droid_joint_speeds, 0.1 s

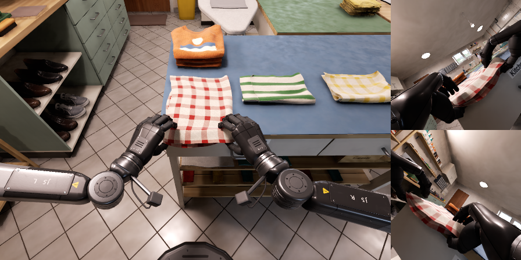R joints 44 57 -76 131 -41 -44 93, 453 -89 868, 68 36 -64, 57 30 77, 38, tips 15 21 124, 21 73 125, 4 74 125, -13 72 122, -28 75 109. L joints 77 52 -113 132 -43 -61 110, 452 75 868, 68 -35 -64, -57 30 -76, 37, tips 15 -21 124, 21 -74 126, 4 -73 125, -13 -72 122, -28 -75 109. Torso joints 226. Base. Head 0 46. Camera 124 0 1306, 62 0 -79, 0 -100 0

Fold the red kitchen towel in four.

[-0.02, 0.03, 0.00, 0.03, -0.01, -0.01, 0.00, 0.72, 0.005, 0.057, -0.015, 0.000, -0.038, -0.005, 0.000, -0.013, -0.010, 0.000, -0.013, 0.000, 0.000, -0.013, 0.000, -0.01, 0.03, 0.00, 0.04, -0.01, -0.01, -0.01, 0.68, 0.000, 0.000, 0.000, 0.000, 0.000, 0.000, 0.000, 0.000, 0.000, 0.000, 0.000, 0.000, 0.000, 0.000, 0.000, 0.000, 0.000, 0.000, 0.00, 0.00, 0.00]
